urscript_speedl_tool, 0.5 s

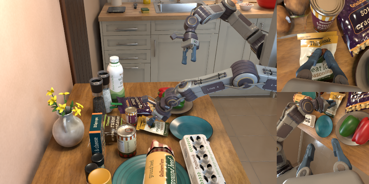R 221 471 1095, -11 74 -66, -53 52 67, 45. L 44 691 930, -46 85 26, 47 -1 88, 8. Base. Camera 725, -1 50 87, 100 2 0

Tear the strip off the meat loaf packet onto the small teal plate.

speedl(in_tool([0.030, -0.002, 0.030, 0.00, 0.00, 0.00]), a=5) # right
rq_move(96) # right
speedl(in_tool([0.021, 0.050, -0.131, -0.29, 0.48, 0.22]), a=5) # left
rq_move(227) # left
set_base([0.000, 0.000, 0.000])
